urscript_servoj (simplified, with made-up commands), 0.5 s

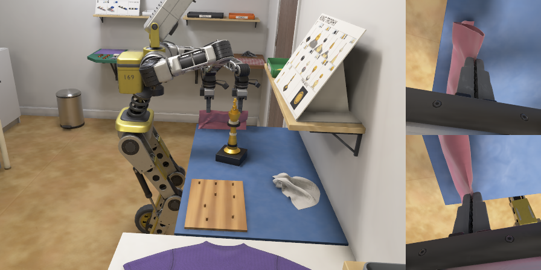R joints 110 1 -115 110 -78 61 102, 301 43 111, 0 0 -100, -1 -100 0, 2. L joints 84 19 -91 87 -95 87 68, 461 40 112, 0 0 -100, -1 -100 0, 2. Torso joints 390. Base. Camera 204 -1715 751, 4 91 -41, 100 -3 2
right: servoj([1.9132, 0.0204, -2.0044, 1.9267, -1.3661, 1.0687, 1.7865])
right: rq_move(250)
left: servoj([1.4738, 0.3315, -1.5803, 1.5232, -1.6600, 1.5252, 1.1849])
left: rq_move(250)
set_torso([0.390])
set_base([0.000, 0.000, 0.0000])

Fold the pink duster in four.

right: servoj([1.9009, 0.1382, -2.1379, 2.0543, -1.4926, 0.9695, 1.8058])
right: rq_move(255)
left: servoj([1.4184, 0.1620, -1.6133, 1.3696, -1.7066, 1.4737, 1.2090])
left: rq_move(255)
set_torso([0.388])
set_base([0.000, 0.000, 0.0006])
